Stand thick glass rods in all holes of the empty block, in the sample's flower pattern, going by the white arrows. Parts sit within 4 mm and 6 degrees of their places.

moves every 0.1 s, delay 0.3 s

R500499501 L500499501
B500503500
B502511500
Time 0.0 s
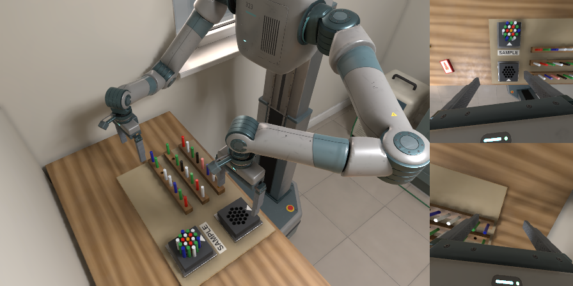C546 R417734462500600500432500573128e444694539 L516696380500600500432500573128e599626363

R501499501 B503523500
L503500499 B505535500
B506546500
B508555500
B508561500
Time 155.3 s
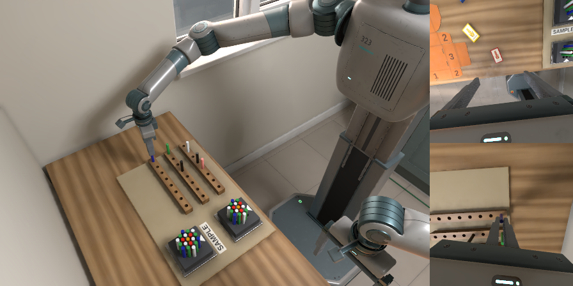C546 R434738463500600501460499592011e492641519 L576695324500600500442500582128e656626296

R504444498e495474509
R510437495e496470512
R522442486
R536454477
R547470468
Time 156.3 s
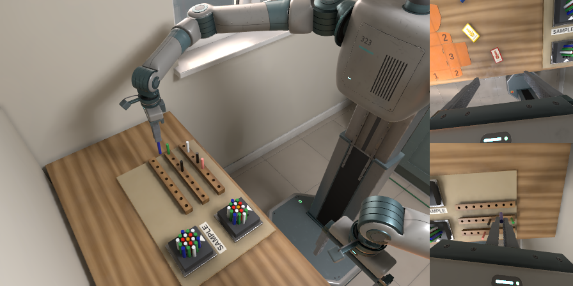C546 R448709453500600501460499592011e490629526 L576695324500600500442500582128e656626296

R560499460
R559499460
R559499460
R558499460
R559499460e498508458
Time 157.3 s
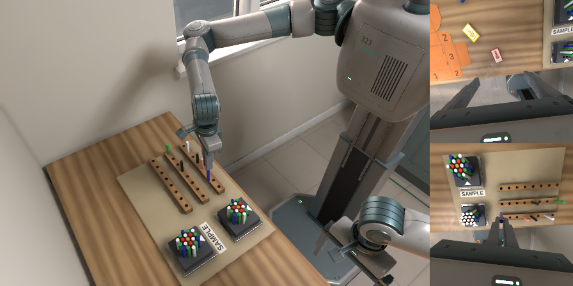C546 R496709420500600501460499592011e488634504 L576695324500600500442500582128e656626296

R550500467
R543500472
R533502479
R522505486
R512505493
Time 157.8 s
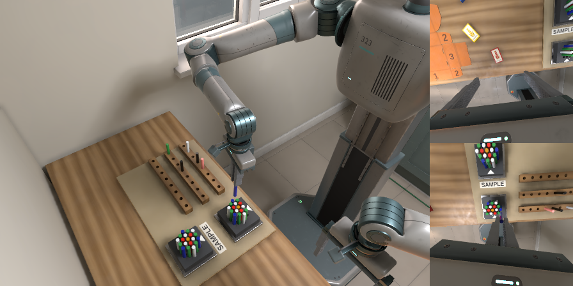C546 R519709403500600501460499592011e490638483 L576696324500600500442500582128e656626296

hold
hold
hold
hold
hold
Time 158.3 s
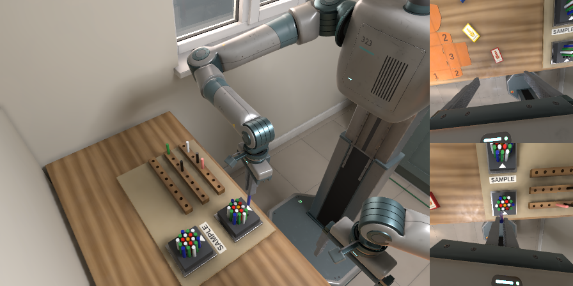C546 R528711397500600501460499592011e493641474 L576696324500600500442500582128e656626296

hold
hold
hold
hold
R500500503
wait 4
R500507501
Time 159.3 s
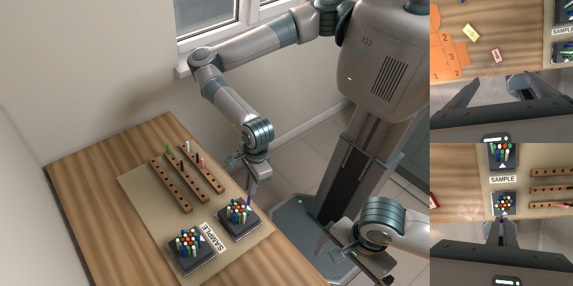C546 R528711397500600501460500592011e493641474 L576696324500600500442500582128e656626296

R499516501
R499530501
R499539501
R500539502
R501533502e506515500
R501525502
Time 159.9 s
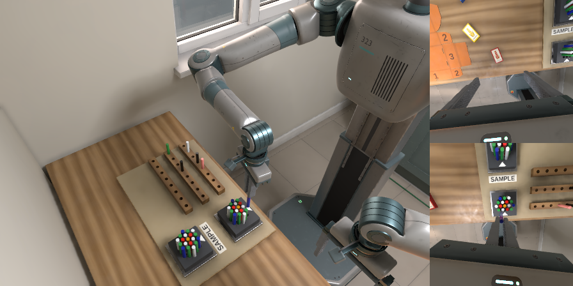C546 R528715397500600501460499592011e493644474 L576696324500600500442500582128e656626296

R501520502
R500516501
R500513501
R500508501
hold
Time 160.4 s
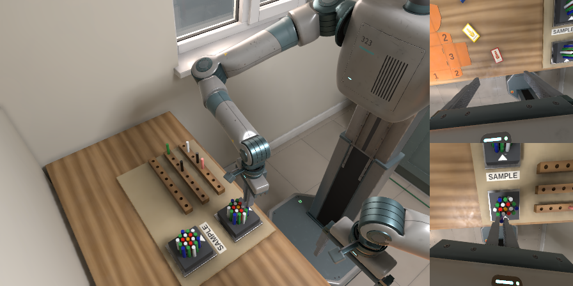C546 R528729397500600501460500592011e496650475 L576696324500600500442500582128e656626296

hold
hold
R501499502500500500515
hold
hold
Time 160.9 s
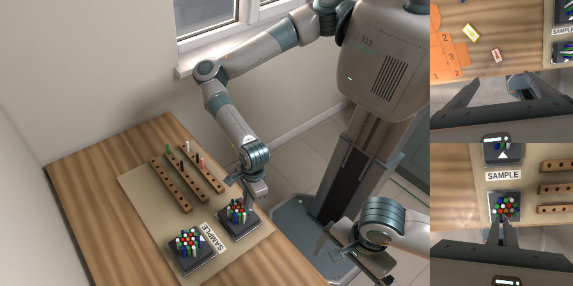C546 R528733397500600501460500592011e497652475 L576696324500600500442500582128e656626296

hold
R499498502
R497494504
R493489508
R482488519
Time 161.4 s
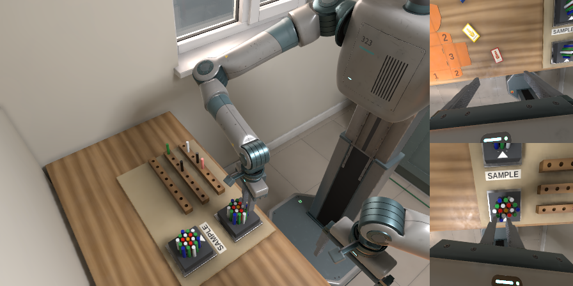C546 R528733397500600501460499592026e497652475 L576696324500600500442500582128e656626296

R471490531
R460494541
R455497547e488485552
R452499549
R452499550
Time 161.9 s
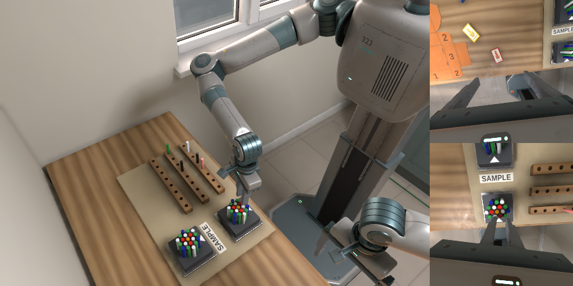C546 R521729403500600501460499592026e494650481 L576696324500600500442500582128e656626296

R452499549
R452499549
R452499549
R452499549e502487544
R452499549e503486541
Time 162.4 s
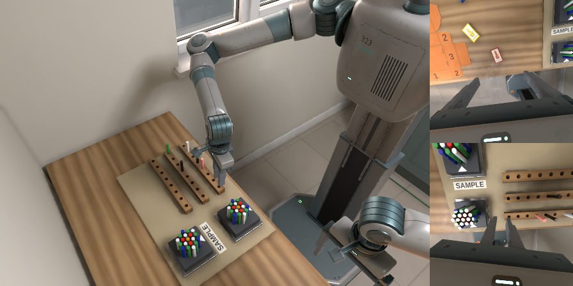C546 R501729423501600500460500592026e491644503 L576696324500600500442500582128e656626296

R452499549e504486538
R452499549e505487536
R452499549e505488531
R452499549
R452499549
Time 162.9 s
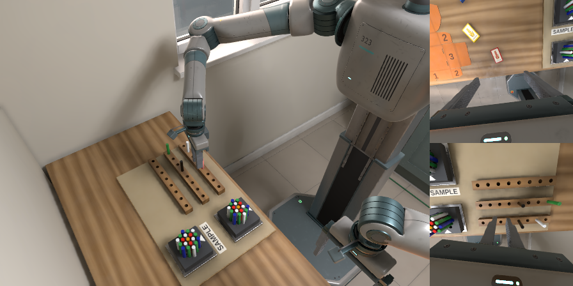C546 R481729443501600501460500592026e491639522 L576695324500600500442500582128e656626296

R453499548
R455500546
R460504541
R467510534
R478517523
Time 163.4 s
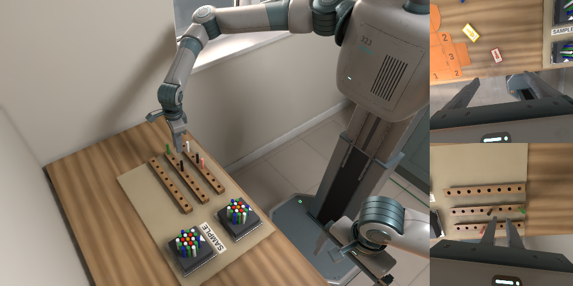C546 R461729463501600501460500592026e494634535 L576695324500600500442500582128e656626296

R488521513
R496520506e499507493
R499515502
hold
hold
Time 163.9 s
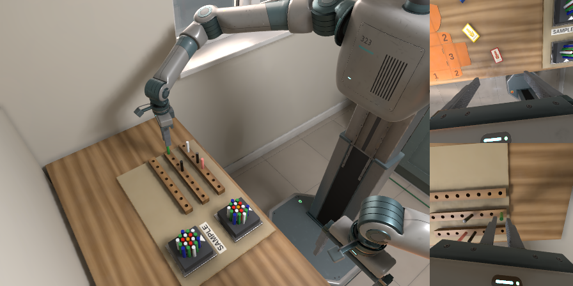C546 R449735474501600501460500592026e496636538 L576695324500600500442500582128e656626296

hold
hold
R501499500
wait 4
R502499499
hold
hold
R502498500
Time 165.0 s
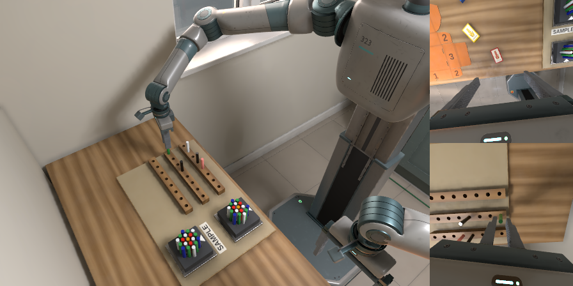C546 R449738474501600501460499592026e495637537 L576695324500600500442500582128e656626296

hold
hold
hold
R501499500500500500474
hold
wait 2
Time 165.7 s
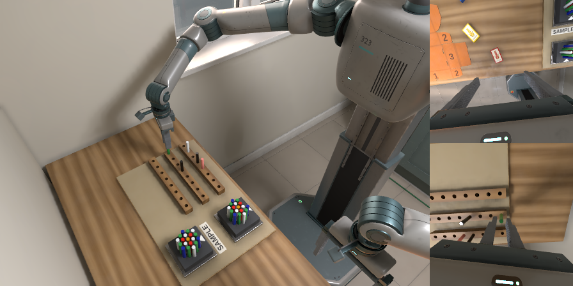C546 R449738474501600501460499592026e495637537 L576695324500600500442500582128e656626296

R501495500
R501487500
R501472500
R501456500
R505443498
R510437492
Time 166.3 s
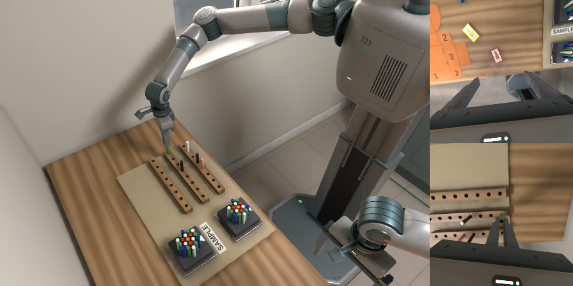C546 R449736474501600501460499592011e495636537 L576696324500600500442500582128e656626296

R521442483e497479502
R533455470e495484494
R543471460e493492486
R549485453e491499478
R552494451
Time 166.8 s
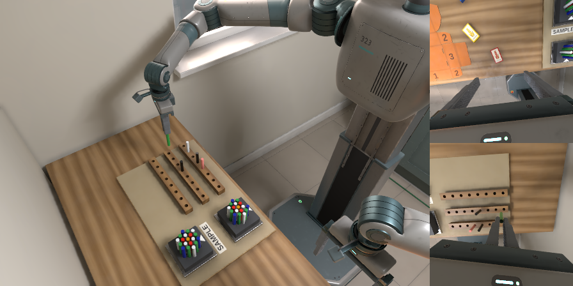C546 R453714470500600501460499592011e495628542 L576695325500600500442500582128e656626296

R553498450
R553499450
R553499451
R553499451e490508456
R553499451
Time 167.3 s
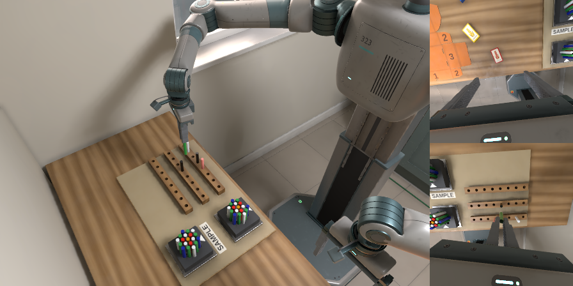C546 R473709451500600501460499592011e492627534 L576696324500600500442500582128e656626296

R553499451
R553499451
R553499451
R552499451
R551499452e502510440
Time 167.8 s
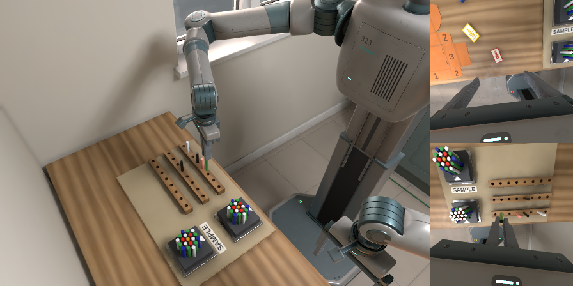C546 R494709430500600501460499592011e488631516 L576696324500600500442500582128e656626296

R550499453e504508441
R546500458e506507445
R539501464
R530503473
R520505483
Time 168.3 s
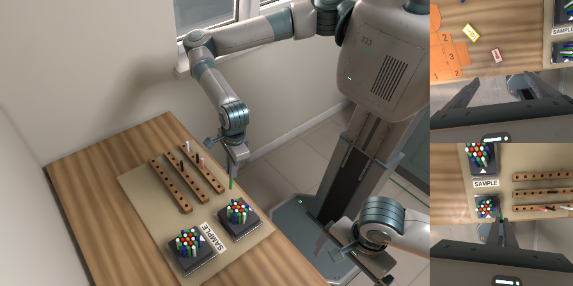C546 R515709410500600501460499592011e488635493 L576696324500600500442500582128e656626296

R512505491499500500500
hold
hold
hold
hold
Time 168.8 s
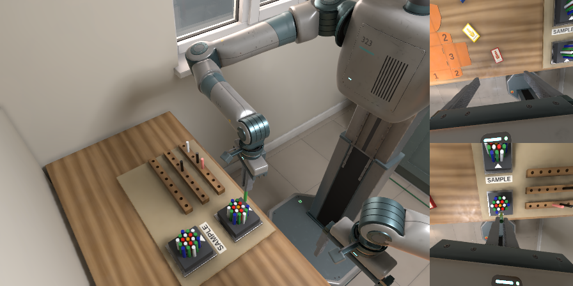C546 R526711400500600501460499592011e491638478 L576696324500600500442500582128e656626296

hold
hold
hold
hold
R500499502
R499500503
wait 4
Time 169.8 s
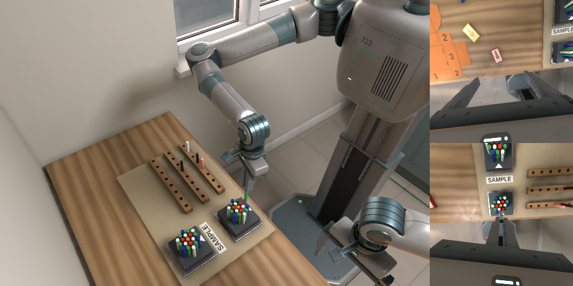C546 R526711400500600500460500592011e491639478 L576696324500600500442500582128e656626296

R500507501
R500516501
R500529501
R500538501
R500539502
R500533502
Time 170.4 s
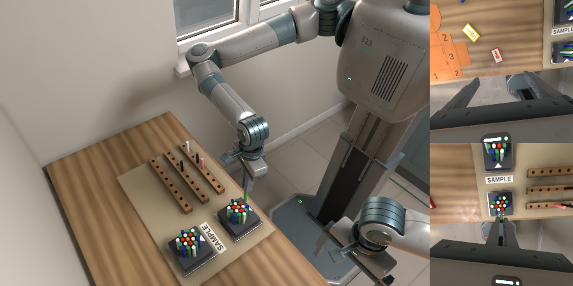C546 R525713401501600501460500592011e491640478 L576696324500600500442500582128e656626296

R500525501
R500520501e504508498
R501516501
R500513502
hold
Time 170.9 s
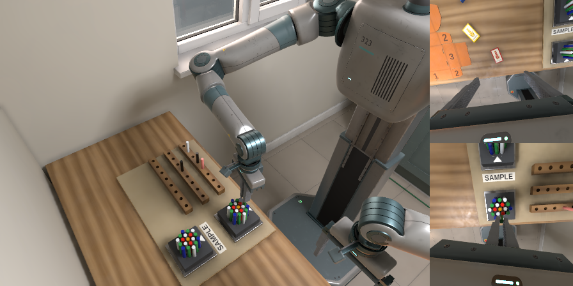C546 R525727400501600501460500592011e494648479 L576696324500600500442500582128e656626296

hold
hold
hold
R501500501500500500515
hold
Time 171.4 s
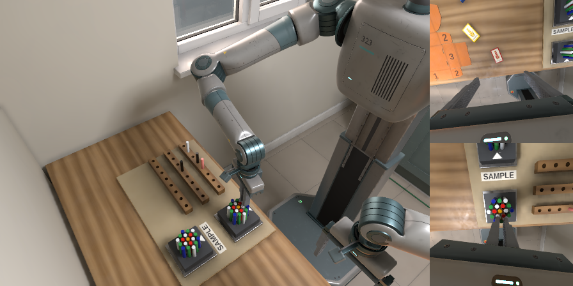C546 R525732400501600500460500592011e495650479 L576696324500600500442500582128e656626296

hold
hold
R499496504
R496490508
R488487518
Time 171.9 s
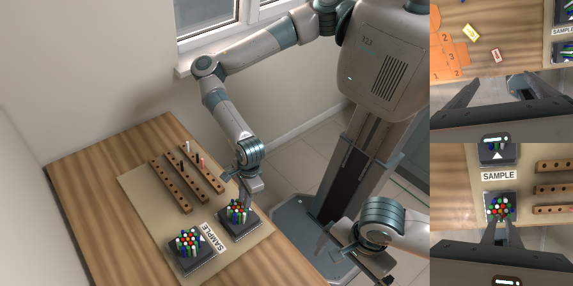C546 R525733400501600500460500592026e495650479 L576696324500600500442500582128e656626296

R478489532
R469493545
R462496555e490486557
R459498559e492483561
R458499560
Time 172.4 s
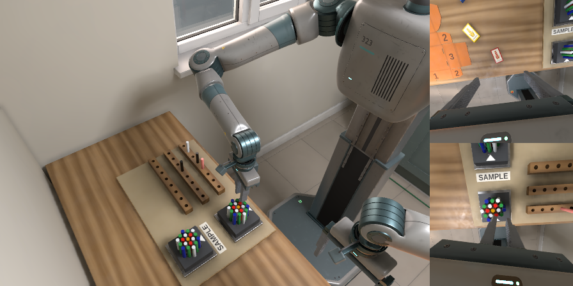C546 R521729407501600500460500592026e493648484 L576696324500600500442500582128e656626296

R459499560
R459499560
R459499560
R458499560
R458499560e509483551
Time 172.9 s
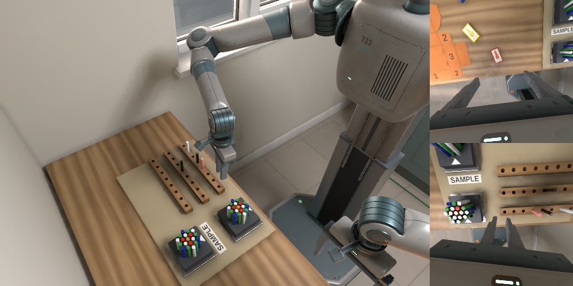C546 R504729430501600500460500592026e490642509 L576695324500600500442500582128e656626296

R458499560e511484548
R459499559e512483545
R460499558e513486540
R462502555e512488534
R466505550
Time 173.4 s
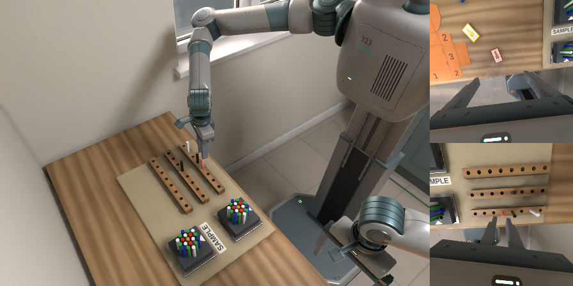C546 R486729455501600500460500592026e494635533 L576695324500600500442500582128e656626296

R474512539
R483519526
R492522513
R497519505
R500513501
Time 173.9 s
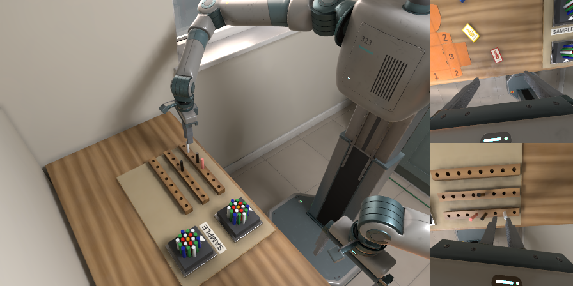C546 R471731475501600500460500592026e499631548 L576695325500600500442500582128e656626296

hold
hold
hold
hold
hold
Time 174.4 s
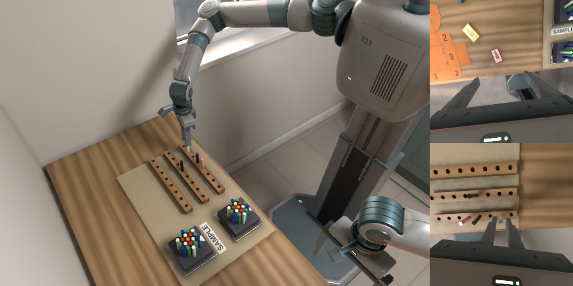C546 R470738477501600500460500592026e499633548 L576696324500600500442500582128e656626296

hold
hold
R502499499
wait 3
R501499500500500500474
hold
hold
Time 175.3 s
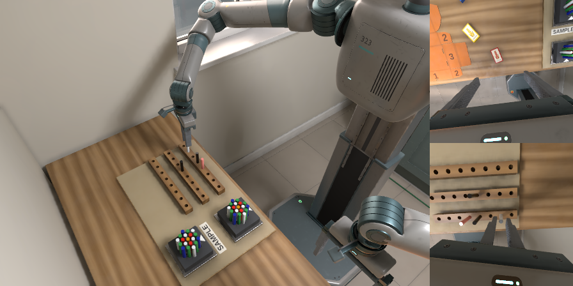C546 R470738477501600500460500592026e499634548 L576695324500600500442500582128e656626296

hold
R501497500
R501491500
R501481500
R502465500
R502451499
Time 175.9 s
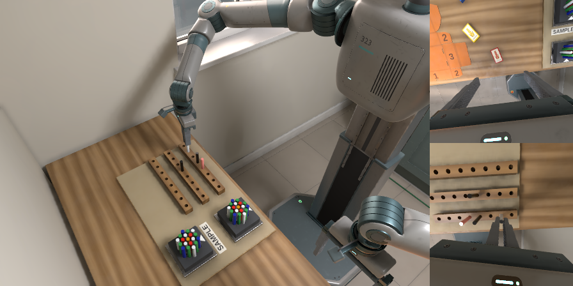C546 R470738477501600500460500592011e499634548 L576695324500600500442500582128e656626296

R505440495e499477506
R511439489
R520448475
R529461462
R536477450
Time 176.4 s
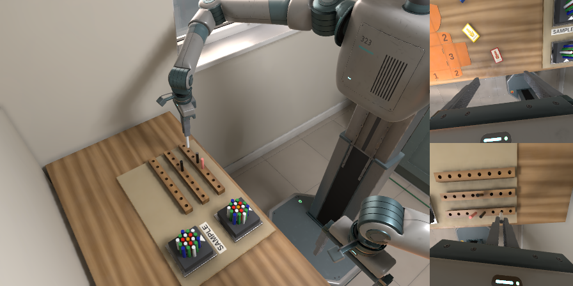C546 R471721476500600500460500592011e500628551 L576695325500600500442500582128e656626296

R540488445e481506457
R542496444500500500500e481509452
R542499444e482510448
R543499444e484512446
R543499444e485510441
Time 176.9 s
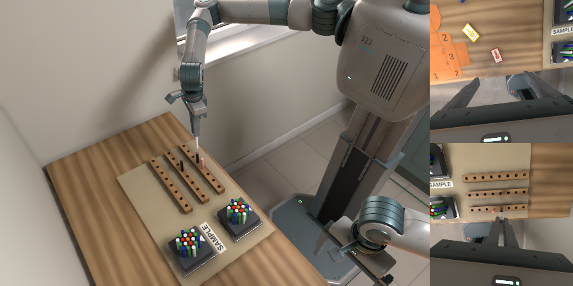C546 R483709459500600501460500592011e496625543 L576696324500600500442500582128e656626296

R543499444e488511439
R542499444
R542499444
R542500444
R540499446
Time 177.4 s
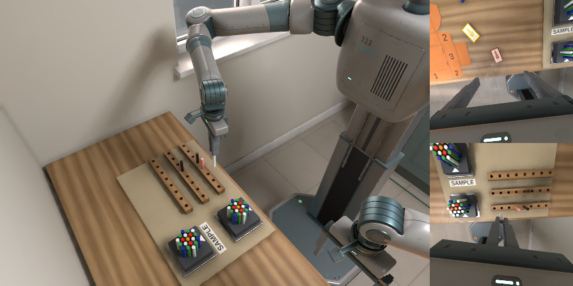C546 R500709435500600501460499592011e489629521 L576695324500600500442500582128e656626296

R538499449e503508437
R533500456
R527501465
R519504476
R513505486
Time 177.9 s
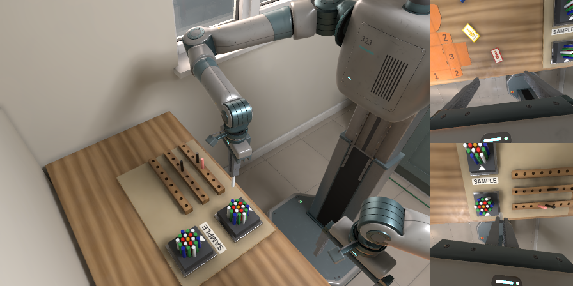C546 R517709412500600501460499592011e488634495 L576696324500600500442500582128e656626296

R506505494
hold
R501500501
hold
hold
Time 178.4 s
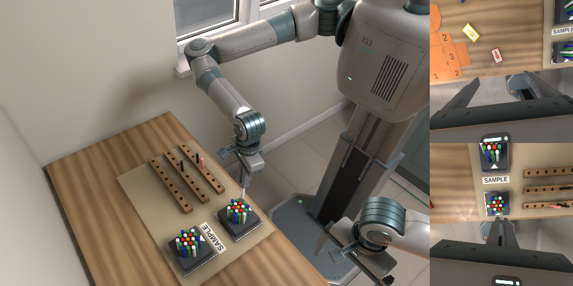C546 R523711404500600501460500592011e490637482 L576696324500600500442500582128e656626296

hold
hold
hold
hold
R499499503
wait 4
